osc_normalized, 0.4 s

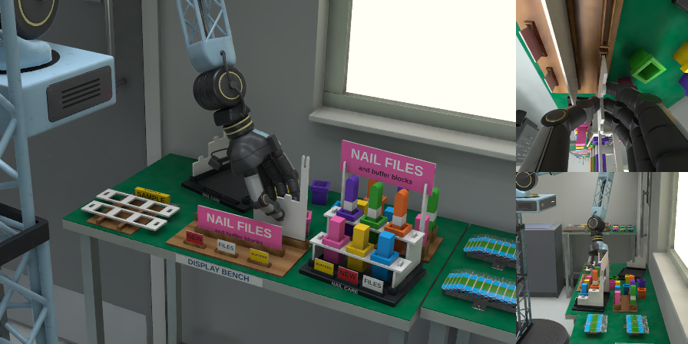R 535 -225 864, 13 -46 -88, 99 13 8, 0, tips 0 -13 175, 30 9 178, 0 9 177, -30 8 177. Camera -756 -957 1605, 78 48 -41, 53 -85 2

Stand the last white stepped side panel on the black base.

[0.100, 0.083, 0.280, 0.001, -0.002, 0.361, 1.00, 0.000, 0.000, 0.000, 0.000, 0.000, 0.000, 0.000, 0.000, 0.000, 0.000, 0.000, 0.000]
